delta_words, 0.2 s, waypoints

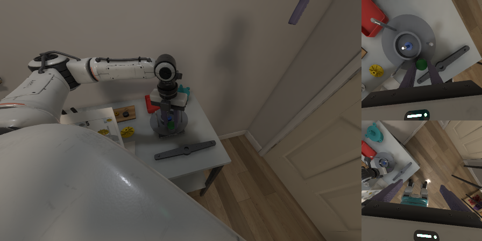R 237 28 206, 0 100 0, 82 0 -57, 128. L -43 420 355, 0 100 0, 96 0 -27, 37. Base. Head 35 48. Camera 1363, 0 74 67, 100 0 0

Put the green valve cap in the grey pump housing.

R right 0 L down 7 tipaway 0 close 15 B500500500 E500500
